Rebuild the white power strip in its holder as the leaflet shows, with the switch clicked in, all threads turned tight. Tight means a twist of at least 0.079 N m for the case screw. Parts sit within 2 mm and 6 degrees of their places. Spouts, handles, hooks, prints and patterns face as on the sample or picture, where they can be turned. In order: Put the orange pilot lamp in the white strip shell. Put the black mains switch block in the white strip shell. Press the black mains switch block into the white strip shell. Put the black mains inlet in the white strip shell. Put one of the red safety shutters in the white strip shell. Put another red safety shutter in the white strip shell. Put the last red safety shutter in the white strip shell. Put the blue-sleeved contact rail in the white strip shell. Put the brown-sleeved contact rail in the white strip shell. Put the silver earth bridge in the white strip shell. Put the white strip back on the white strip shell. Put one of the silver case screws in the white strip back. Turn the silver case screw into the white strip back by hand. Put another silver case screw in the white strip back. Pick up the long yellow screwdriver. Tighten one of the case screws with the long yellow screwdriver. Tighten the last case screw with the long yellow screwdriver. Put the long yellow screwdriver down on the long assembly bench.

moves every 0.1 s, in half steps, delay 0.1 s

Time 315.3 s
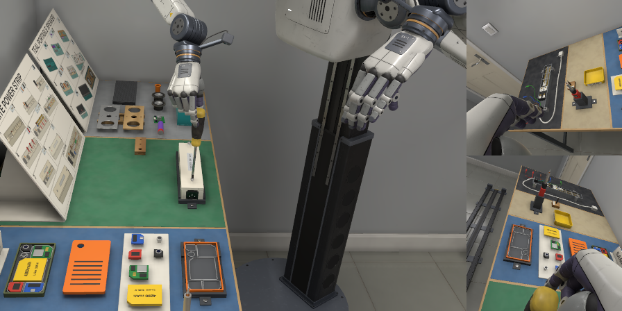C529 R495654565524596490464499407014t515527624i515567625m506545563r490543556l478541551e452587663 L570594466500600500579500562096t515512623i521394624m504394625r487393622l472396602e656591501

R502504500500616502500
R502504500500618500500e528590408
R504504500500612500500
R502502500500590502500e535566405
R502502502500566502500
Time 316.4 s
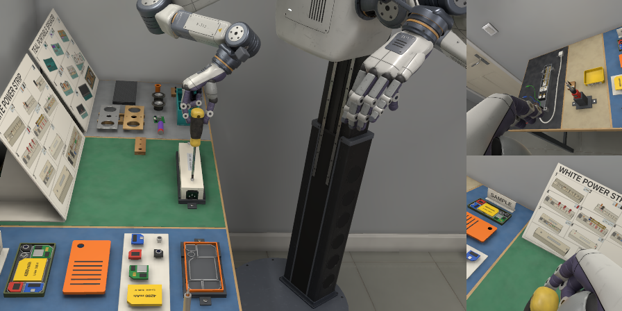C529 R495654564503596474401499485014t515526624i515567625m506545563r490543556l478541551e461611640 L570595466500600500579500562096t515512623i521394624m504394625r487393622l472396602e656591501

R500492500
R500486500500488500500
R500484498500474500500e482472520
R498490498500446500500e470452552
R498496498500422500500e465438581
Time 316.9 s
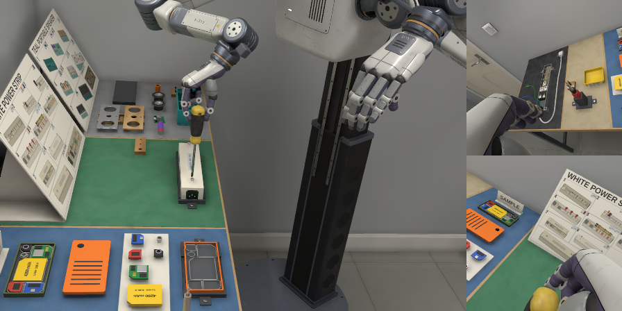C529 R495651564507597475405499469014t514526624i515567625m506545563r490543556l478541551e458606644 L570595466500600500579500562096t515512623i521394624m504394625r487393622l472396602e656591501

R496498498500398500500
R498498496500384498500e473416600
R498498496500384498500
R499498494498394498500e482414538
R499498494498408498500
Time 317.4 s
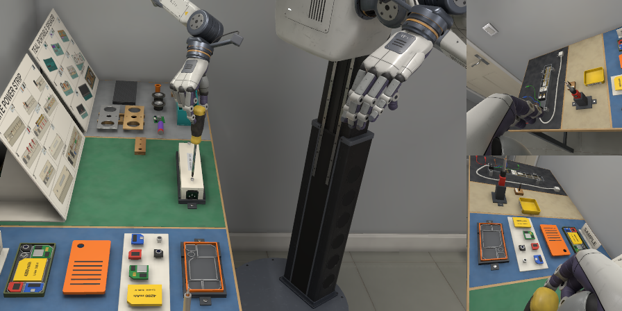C529 R496652564524597491464500407014t514526624i515567625m506545563r490543556l478541551e452588662 L570594466500600500579500562096t515512623i521394624m504394625r487393622l472396602e656591501

R499496492498426498500e487414477
R499496494498440498500e490414465
R498498496498446498500
R498500496500448500500e498464466 Le500504500
R497498494500444500500e500524484
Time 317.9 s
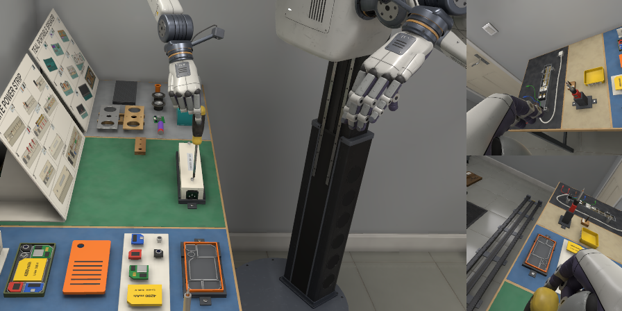C529 R495651563526597503516499401014t514526624i515567625m506545563r490543556l478541551e450570654 L570595466500600500579500562096t515512623i521394624m504394625r487393622l472396602e656591501

R502500496500438500500e503570492
R502498498500434498500e506582485
R504498498500426500500e510576465
R505500495500408500500
R507500493500390500500
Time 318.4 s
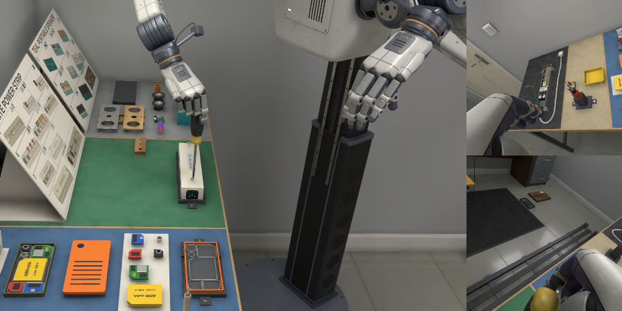C529 R495651563520596518568499427014t514526624i515567625m506545563r490543556l478541551e451587648 L570594466500600500579500562096t515512623i521394624m504394625r487393622l472396602e655591501

R507500491500378498500e525516372
R505500493500376500500e533504369
R505498495500386500500
R506498497500404502500e537490401
R504500500502430502500e528480430
